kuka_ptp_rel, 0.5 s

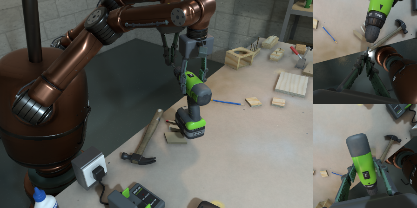R joints 147 2 117 77 58 105 29, 670 -247 265, -1 5 -100, -97 -26 0, 56. L joints 138 31 -82 65 126 -103 -7, 619 -63 280, 0 0 -100, -97 -26 0, 11. Torso joints 222. Camera 484 -984 722, 6 81 -58, 100 -10 -2

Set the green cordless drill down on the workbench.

R: GRIP(46.7)
L: PTP_REL {A1 0.53, A2 -2.78, A3 -0.80, A4 -4.06, A5 0.13, A6 -0.28, A7 -1.36}
L: GRIP(0.1)
